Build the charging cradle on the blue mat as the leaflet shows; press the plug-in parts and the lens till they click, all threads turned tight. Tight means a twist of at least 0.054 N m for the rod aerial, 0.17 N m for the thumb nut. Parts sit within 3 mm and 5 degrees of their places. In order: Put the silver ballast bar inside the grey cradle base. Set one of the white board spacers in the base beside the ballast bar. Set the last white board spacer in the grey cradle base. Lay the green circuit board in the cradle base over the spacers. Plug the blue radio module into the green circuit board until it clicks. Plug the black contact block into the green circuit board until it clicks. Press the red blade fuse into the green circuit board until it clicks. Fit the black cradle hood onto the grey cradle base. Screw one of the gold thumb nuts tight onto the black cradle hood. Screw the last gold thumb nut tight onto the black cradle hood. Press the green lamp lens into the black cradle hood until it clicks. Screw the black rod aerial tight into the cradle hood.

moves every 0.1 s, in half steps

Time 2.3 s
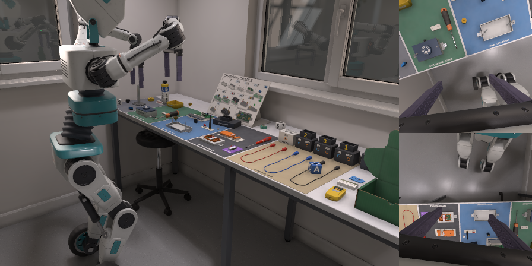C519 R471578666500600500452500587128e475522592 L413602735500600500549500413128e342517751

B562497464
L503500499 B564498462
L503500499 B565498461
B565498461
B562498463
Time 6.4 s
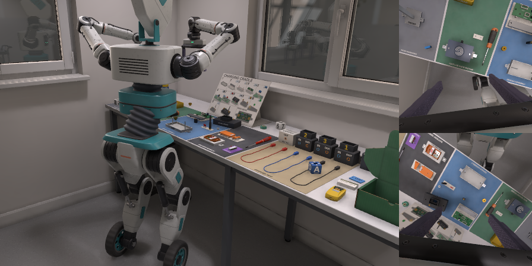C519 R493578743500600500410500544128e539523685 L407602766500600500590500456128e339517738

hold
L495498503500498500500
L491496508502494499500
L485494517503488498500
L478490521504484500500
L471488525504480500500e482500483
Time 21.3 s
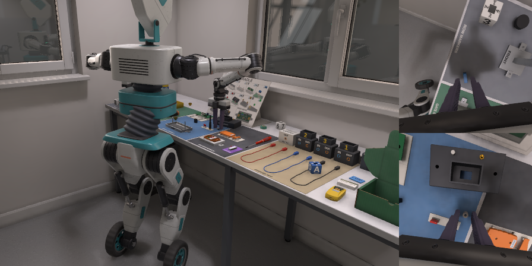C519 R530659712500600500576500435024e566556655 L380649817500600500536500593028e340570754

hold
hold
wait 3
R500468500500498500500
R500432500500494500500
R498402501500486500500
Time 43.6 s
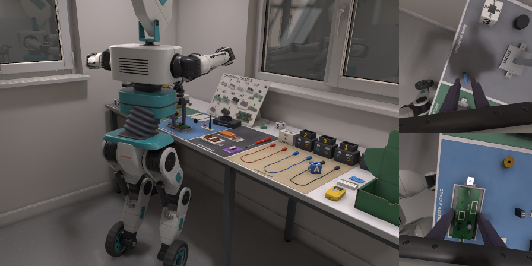C519 R471655715500600500577500564064e536553699 L380649817500600500536500593028e341569754

hold
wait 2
L500520500
L500540500500498500500
L500540500
L498526501
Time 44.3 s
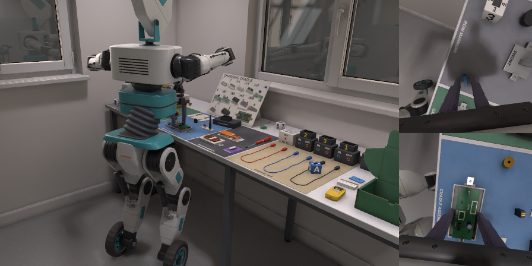C519 R471655715500600500577500564064e536553699 L381656817500600500535500594028e342572755

L499514498
L500504500
hold
L500498500500500500472
L500500500
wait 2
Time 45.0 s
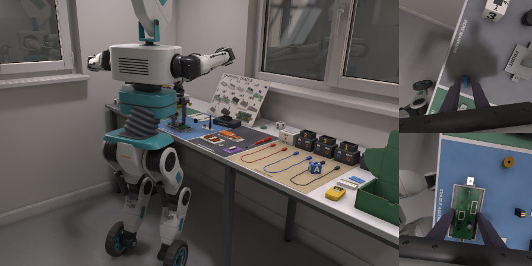C519 R471655715500600500577500564064e536553699 L380657817500600500535500594025e342572755

hold
hold
hold
hold
R500474500 L500468500500506500500
R503444501 L502432499500520500500
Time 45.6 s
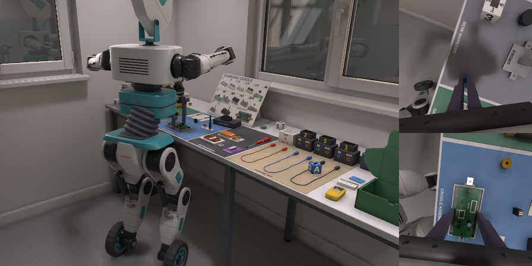C519 R471651716500600500577500564064e536552699 L380653817500600500539500592009e341571755

R511416507e512442478 L508408490499550498500
R527408516 L521406477498576501500e489468497
R557438538 L547436451498588501500e491474496
R587480556 L572470427498590501500e492488495
R601502567 L584492412498588501500e500500500
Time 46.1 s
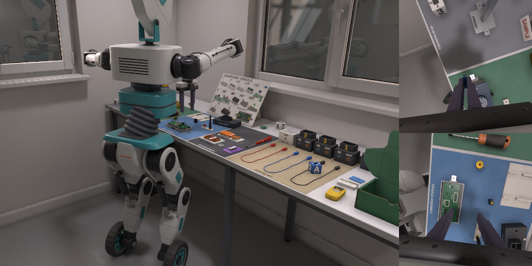C519 R486636725500600500577500564064e545541689 L393636804499600501591500541009e338565753

R601506567 L588496407498588501500e509498506
R601508567 L590498406497588499500
R601510567 L589498409497586499500
R600508565 L591500408497586499500
R593506562502500499500 L590498406497588499500
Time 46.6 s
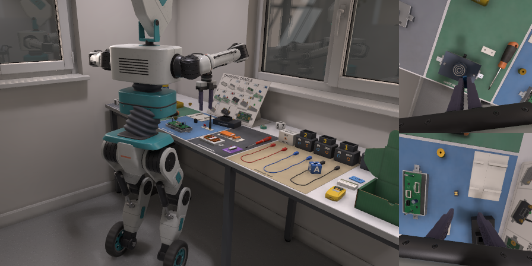C519 R514638744499600499577501564064e551547683 L417635778499600501591501459009e344566757

R572506547 L588498407499588498500
R548504531 L589498409499586498500e573502530
R522502517 L588496407498586501500e583502531
R506500506 L589496409500586500500e592500527
L587498410499586498500
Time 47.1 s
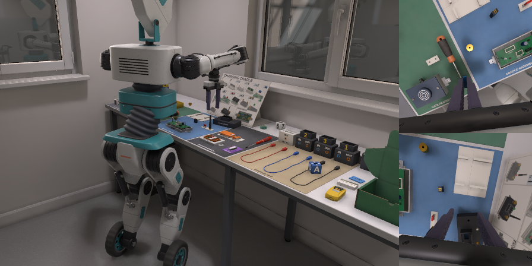C519 R523639749500600500577500564064e551549684 L442634753499600501529501404009e366567765

L589496409499586498500
L588496407498586501500
L587498410498586501500
L583508415499588498500
L573520424499588498500
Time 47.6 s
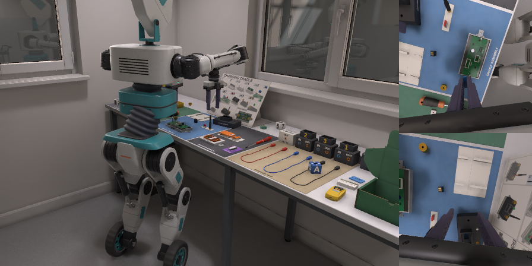C519 R523639749500600500577500564064e551549684 L466635728499600501448500415009e398568765

L548542449499572498500e558516483
L523560476499552498500e524522490
L506548494499528498500
L502524499499510498500
L500508500
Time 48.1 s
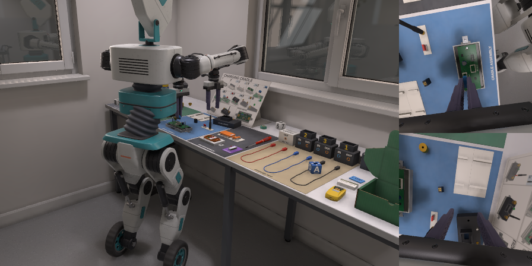C519 R523639749500600500577500564064e551549684 L471645723500600500422500437009e407573762

hold
hold
hold
L499514503500498500500
L500528504
L500526504
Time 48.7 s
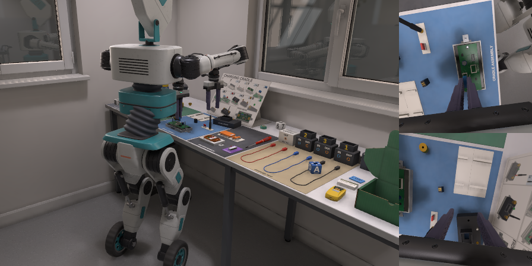C519 R523639749500600500577500564064e551549683 L471648724500600500423500436009e406574762

L500516500500500500510
L500508500500500500506
hold
hold
hold
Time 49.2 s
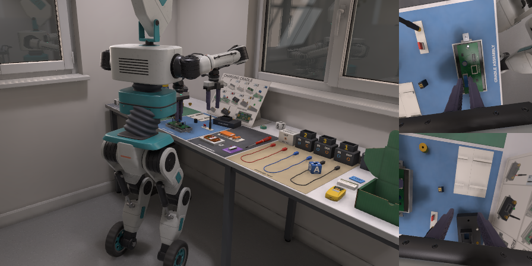C519 R523639749500600500577500564064e551549683 L471651724500600500423500436015e406576762

hold
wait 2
L501480497503488501500
L502464492504474500540
L504468483509450499540
L504482476514424500540
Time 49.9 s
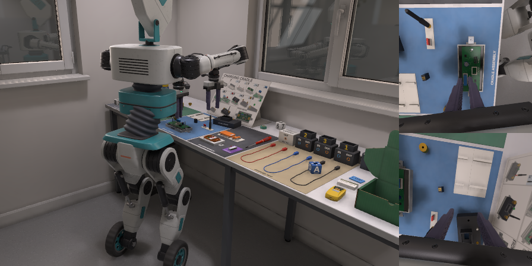C519 R523639749500600500577500564064e551549683 L471645722500600504439503421018e409574761

L506494475518414498539
L504506476518414496500
L504516481516418492500e537516477
L504522483515426490500
L501524490510452494500
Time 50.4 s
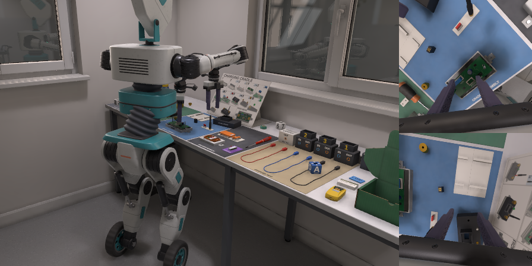C519 R523639749500600500577500564064e551549684 L472647716496598519512519403057e420578755

L500524496503480498500
L497522499499494498500
L498518501496500498500
L498518501494500499500
hold
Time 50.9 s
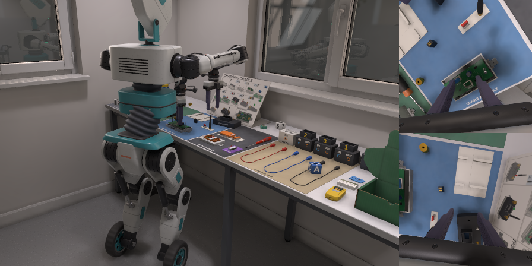C519 R523638749500600500577500564064e551549684 L472650715497598519521519404056e420580754

hold
hold
L498506501
R501500502 L500494500
L500468500
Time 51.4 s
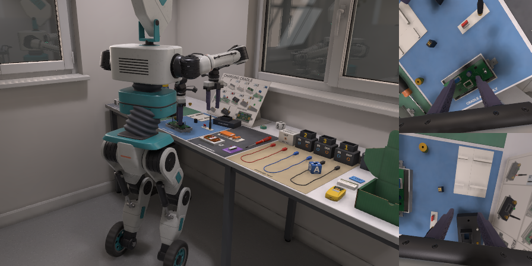C519 R523639749500600500577500564064e551549684 L472650715496598518521518404057e420580754

L498442504
L485432526496500500500e475446528
L470436550490500499500e442432543
L454464574489500497500
R496500500500500500466 L443494590492500498500
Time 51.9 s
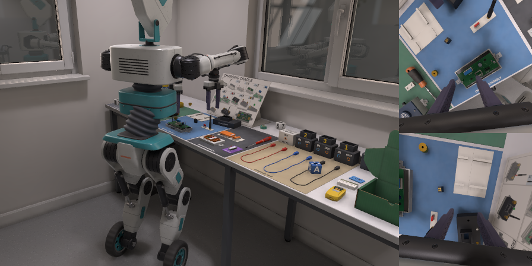C519 R523639749500600500577500564064e551549683 L466635726498599512522512403057e408569762

R477498498500496500500 L440508597493500500500
R454496491500492500500 L440508597493500500500
R426494487500488500500 L440508597493500500500
R406496486500484500500 L440508597492500498500
R408516485500480500500e469494534 L442508595493500497500
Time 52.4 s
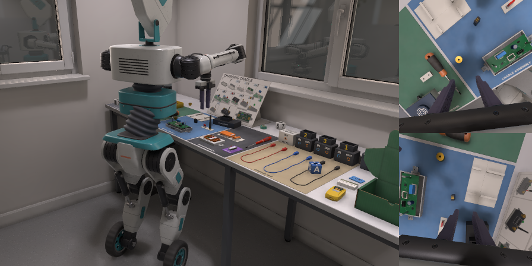C519 R508638747500600500571500571030e548548688 L449637752499600504522504402057e377569767

R422538485500480500500e471508532 L446508588494500499500
R453550489498486501500 L459506566496500500500
R483548496498492501500 L474504545
R498528501 L488502522500500500500
R500510500
